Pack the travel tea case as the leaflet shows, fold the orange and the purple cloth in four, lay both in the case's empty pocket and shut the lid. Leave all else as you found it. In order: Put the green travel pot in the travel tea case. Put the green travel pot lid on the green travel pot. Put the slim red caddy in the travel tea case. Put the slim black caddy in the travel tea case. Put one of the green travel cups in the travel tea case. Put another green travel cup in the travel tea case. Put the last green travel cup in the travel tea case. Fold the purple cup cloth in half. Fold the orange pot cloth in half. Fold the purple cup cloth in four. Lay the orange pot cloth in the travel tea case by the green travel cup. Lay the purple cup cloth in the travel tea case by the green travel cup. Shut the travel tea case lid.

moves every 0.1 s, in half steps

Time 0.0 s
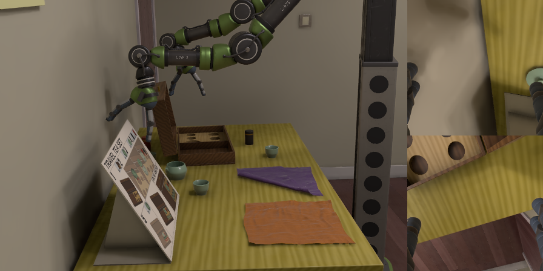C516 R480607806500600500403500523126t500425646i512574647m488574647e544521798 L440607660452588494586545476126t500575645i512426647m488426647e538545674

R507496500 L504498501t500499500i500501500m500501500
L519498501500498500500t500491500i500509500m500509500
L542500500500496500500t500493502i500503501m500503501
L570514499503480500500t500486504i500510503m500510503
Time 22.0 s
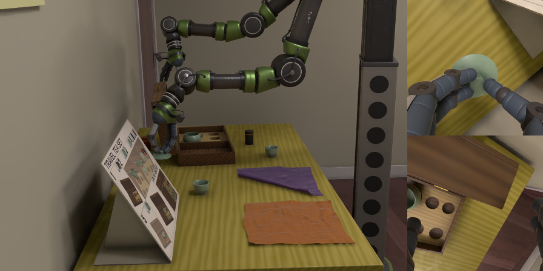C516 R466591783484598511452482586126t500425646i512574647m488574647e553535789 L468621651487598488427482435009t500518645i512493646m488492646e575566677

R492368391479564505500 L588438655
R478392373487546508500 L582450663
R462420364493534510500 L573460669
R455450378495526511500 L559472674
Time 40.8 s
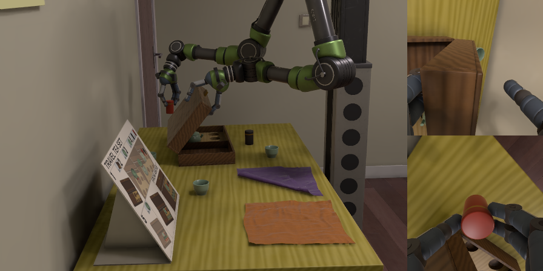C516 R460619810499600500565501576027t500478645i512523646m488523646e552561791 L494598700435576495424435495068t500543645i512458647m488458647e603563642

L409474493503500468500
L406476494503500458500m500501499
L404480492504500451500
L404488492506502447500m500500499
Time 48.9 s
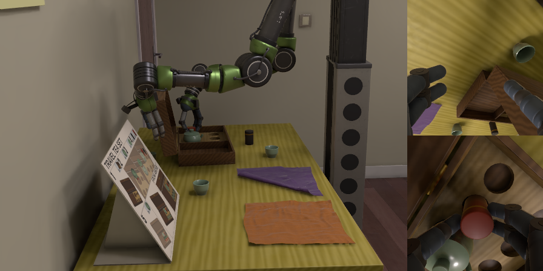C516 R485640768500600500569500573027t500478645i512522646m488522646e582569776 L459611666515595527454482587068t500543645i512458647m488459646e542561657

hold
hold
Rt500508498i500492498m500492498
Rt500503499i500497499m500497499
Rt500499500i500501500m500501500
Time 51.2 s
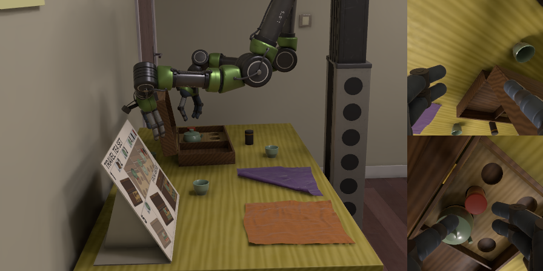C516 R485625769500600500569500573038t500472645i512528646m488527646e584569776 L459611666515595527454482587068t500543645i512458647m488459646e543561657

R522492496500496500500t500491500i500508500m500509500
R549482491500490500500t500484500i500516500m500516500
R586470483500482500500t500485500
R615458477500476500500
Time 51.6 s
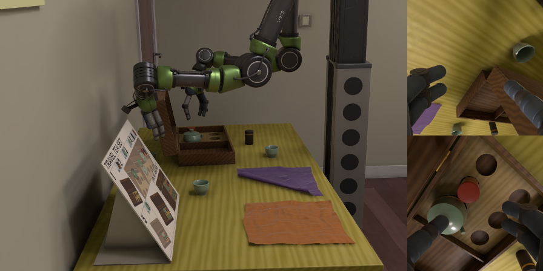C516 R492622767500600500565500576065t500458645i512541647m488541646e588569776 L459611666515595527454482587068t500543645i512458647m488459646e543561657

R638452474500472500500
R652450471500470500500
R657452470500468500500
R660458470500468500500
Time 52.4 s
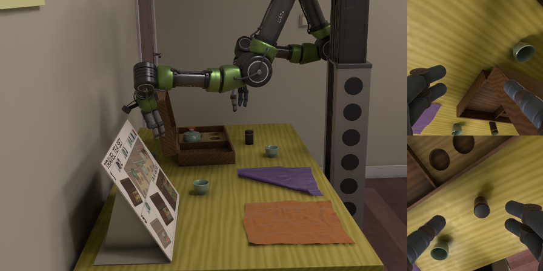C516 R537613758500600501537500593070t500456645i512543646m488543646e628560778 L459611666515595527454482587068t500543645i512458647m488459646e542561657

R585570485500482500500
R550570492500490500500
R524552498
hold
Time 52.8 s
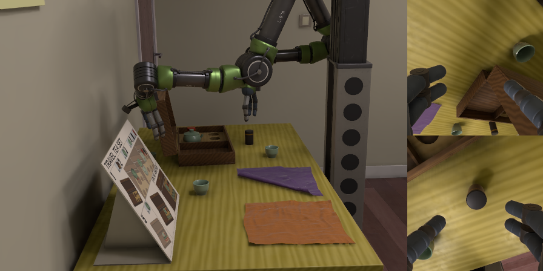C516 R546623757500600501531499595070t500456645i512543646m488543646e636555780 L459611666515595527454482587068t500543645i512458647m488459646e542561657

hold
hold
L503498500
hold
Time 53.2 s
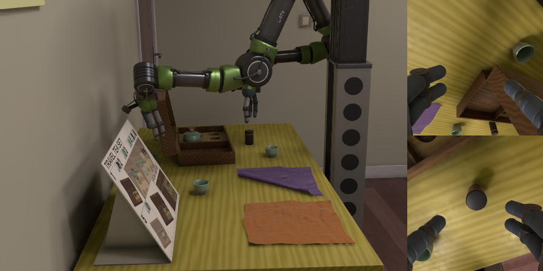C516 R546624757500600501531500595070t500456645i512543646m488543646e636555780 L459611666515595527454482587068t500543645i512458647m488459646e542561657

R502502501t500504500i500496500m500496500
R499520502t500505500i500495500m500495500
R498540503t500505500i500495500m500495500
R498554503t500505500i500495500m500495500
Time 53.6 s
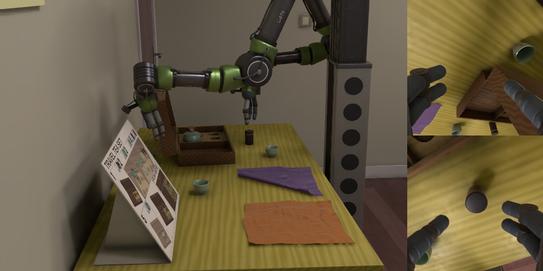C516 R546627757500600500531500595061t500460645i512539646m488538646e636555780 L459611666515595527454482587068t500543645i512458647m488459646e542561656

R499560502t500505500i500495500m500495500
R499558502t500505500i500495500m500495500
R502556501t500505500i500495500m500495500
R502552501t500505500i500495500m500495500
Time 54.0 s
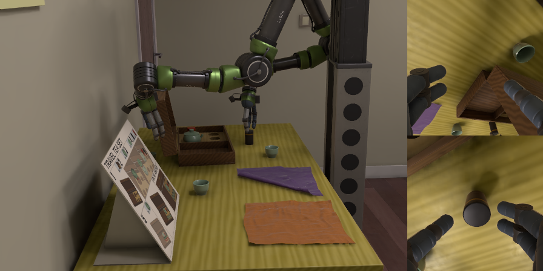C516 R545636757500600501531499595050t500466645i512533646m488533646e634557780 L459611666515595527454482587068t500543645i512458647m488459646e542561656

R502546501t500505500i500495500m500495500
R502532501t500505500i500495500m500495500
Rt500505500i500495500m500495500
Rt500505500i500495500m500495500
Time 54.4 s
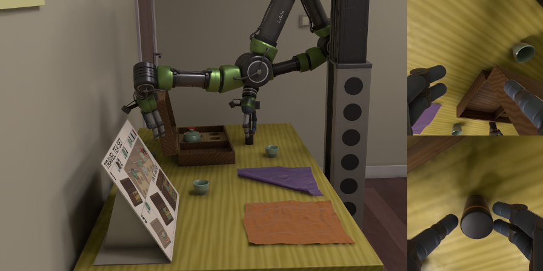C516 R545641757500600500531500595038t500472645i512528646m488527646e632558779 L459611666515595527454482587068t500543645i512458647m488459646e542561656

Rt500505500i500495500m500495500
Rt500505500i500495500m500495500
Rt500505500i500495500m500495500
Rt500502500i500495500m500495500
Rt500503499i500498499m500498499
Rt500508497i500495498m500495498
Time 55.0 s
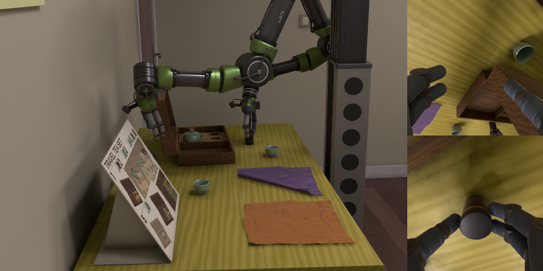C516 R545641757500600500531500595030t500476646i512523647m488523647e632558779 L459611666515595527454482587068t500543645i512458647m488459646e542561656

Rt500513495i500492497m500492497
Rt500513495i500491497m500491497
Rt500512496m500490497
R501496498i500490497
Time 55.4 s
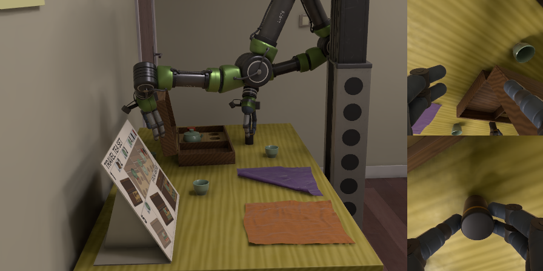C516 R545641757500600500531500595027t500478644i512523646m488523646e632558779 L459611666515595527454482587068t500543645i512458647m488459646e542561656

R501476498
R500452500
R495416504500504500500
R483390510498510499500
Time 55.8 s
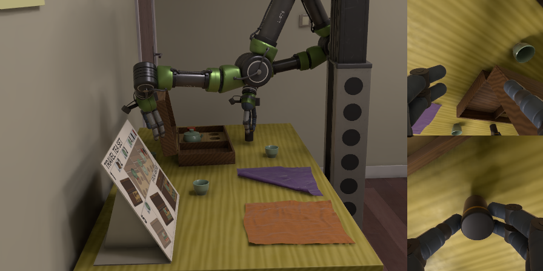C516 R545636757500600500532500595027t500478644i512523646m488523646e634557779 L459611666515595527454482587068t500543645i512458647m488459646e542561656

R453372520500526500500
R423370535500542500500
R393384546500558500500
R374406555500568500500
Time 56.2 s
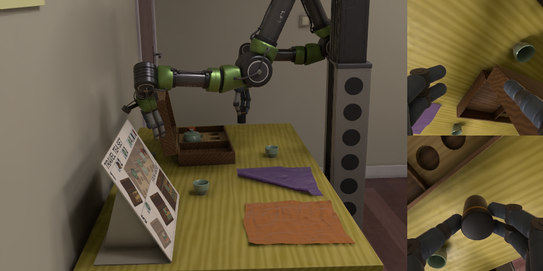C516 R536617761500600500547500588027t500478644i512523646m488523646e630559776 L459611666515595527454482587068t500543645i512458647m488459646e542561656

R365432558500572500500
R361452560500574500500
R361474560500576500500
R359490559502576501500
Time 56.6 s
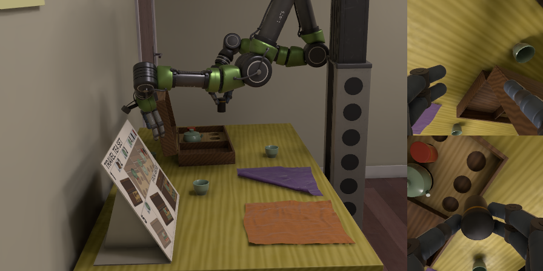C516 R515609770501600500577500564027t500478644i512523646m488523646e613565774 L459611666515595527454482587068t500543645i512458647m488459646e542561657

R360512557502576501500
R363534554500574503500
R374570547500568503500
R393600539500558503500
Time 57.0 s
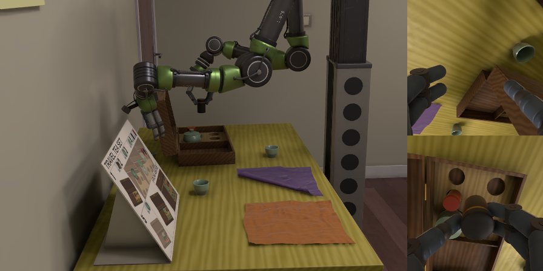C516 R494612778501600499595499530027t500478644i512523646m488523646e595569775 L459611666515595527454482587068t500543645i512458647m488459646e542561657

R427610526500540503500
R459600515502524501500
R483570507
hold
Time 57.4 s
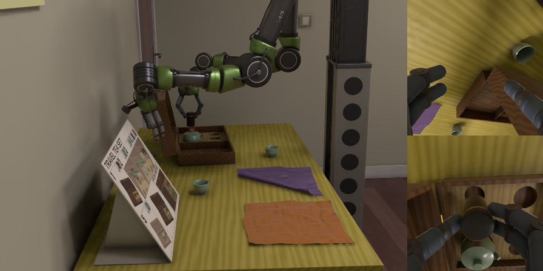C516 R484628781501600499599499512027t500478644i512523646m488523646e587569776 L459611666515595527454482587068t500543645i512458647m488459646e542561657

R502516501
hold
hold
hold
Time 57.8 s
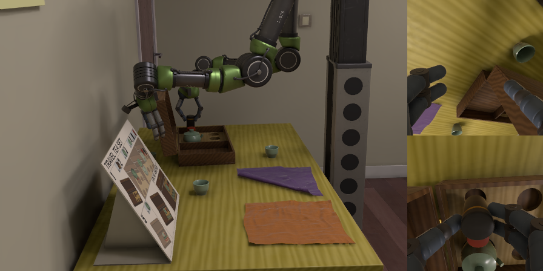C516 R484630781500600500599500512027t500478644i512523646m488523646e587569776 L459611666515595527454482587068t500543645i512458647m488459646e542561657

R500514500
R500526500
R500536500
R502538501
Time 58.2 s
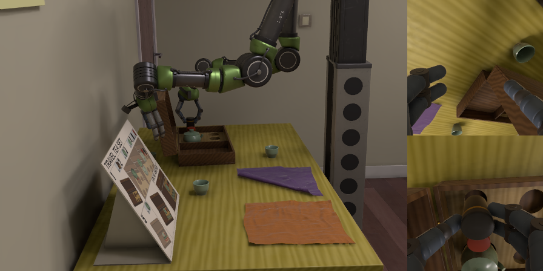C516 R483633781501600500599499512027t500478644i512523646m488523646e587569776 L459611666515595527454482587068t500543645i512458647m488459646e542561657

R502534501
R502530501
R503526500
R503522500
